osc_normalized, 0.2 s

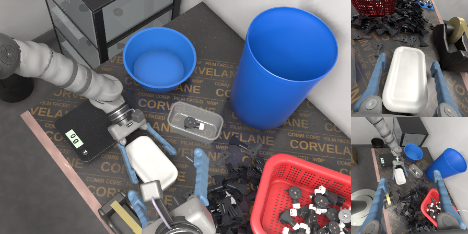R 423 -91 461, 52 56 -64, 85 -31 42, 124. L 540 41 35, -12 -85 -50, -99 14 0, 124. Camera 235 -207 1145, 37 25 -89, 66 -75 7

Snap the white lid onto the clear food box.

[0.000, 0.000, 0.000, 0.000, 0.000, 0.000, -1.00, 0.001, 0.001, -0.036, 0.000, 0.000, 0.000, -1.00]
